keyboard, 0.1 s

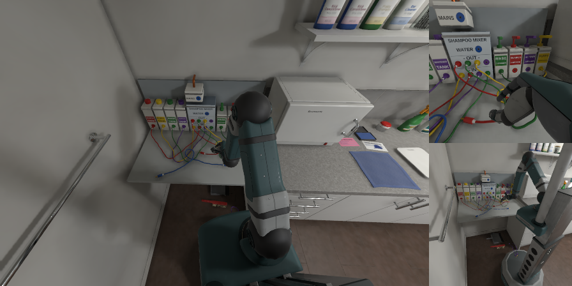R 3 715 566, -58 74 35, 47 -4 88, 13, tips 15 27 124, 15 67 126, 6 44 74. Base. Head -10 49. Camera 1661, 0 76 65, 100 0 0

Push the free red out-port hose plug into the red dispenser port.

> a9 f2 w7 k1 q2 l1
